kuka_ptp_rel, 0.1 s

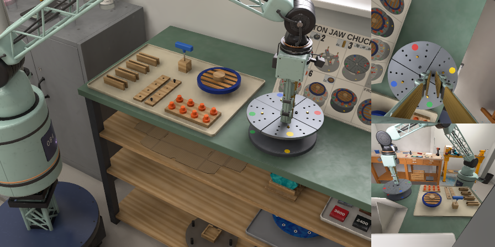R joints 7 51 64 0 65 -168, 1000 -118 121, 0 0 -100, -32 -95 0, 16. Torso joints 57. Base. Camera 778 -1314 1025, -7 78 -62, 100 6 -4

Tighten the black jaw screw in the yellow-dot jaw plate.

PTP_REL {A1 -0.01, A2 0.00, A3 -0.01, A4 -0.01, A5 0.00, A6 0.13}
GRIP(0.0)
